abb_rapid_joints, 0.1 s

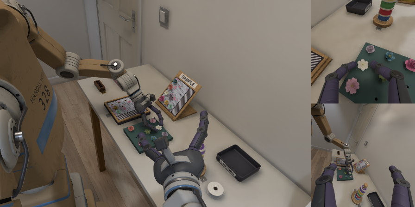R joints -2 53 23 123 -56 33 126, 350 -234 372, 35 93 -7, 86 -29 43, 126, tips 0 -74 146, 0 74 147. L joints 28 21 -31 77 -50 -27 121, 483 117 31, 41 -56 -72, -80 -60 0, 34, tips 0 25 146, 0 -25 147. Torso joints 568. Base. Camera 157 -562 718, 33 73 -60, 92 -38 5
T_ROB_R: MoveAbsJ [-2.2,53.0,22.7,122.9,-56.1,33.3,125.7], vmax, fine, tool0;
T_ROB_R: g_MoveTo 126.1;
T_ROB_R: Set_thumb [0.0,-74.4,146.1];
T_ROB_R: Set_index [0.0,73.6,146.7];
T_ROB_L: MoveAbsJ [27.6,21.3,-30.8,76.9,-50.1,-26.9,120.6], vmax, fine, tool0;
T_ROB_L: g_MoveTo 34.0;
T_ROB_L: Set_thumb [0.0,25.5,145.8];
T_ROB_L: Set_index [0.0,-25.1,146.6];
Set_torso [568.3];
Set_base [0.0,0.0,0.0];

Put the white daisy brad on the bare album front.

T_ROB_L: MoveAbsJ [27.4,21.4,-30.7,76.9,-49.6,-26.6,120.1], vmax, fine, tool0;
T_ROB_L: g_MoveTo 25.6;
T_ROB_L: Set_thumb [0.0,21.3,145.8];
T_ROB_L: Set_index [0.0,-20.6,146.7];
Set_base [0.2,-0.1,0.0];
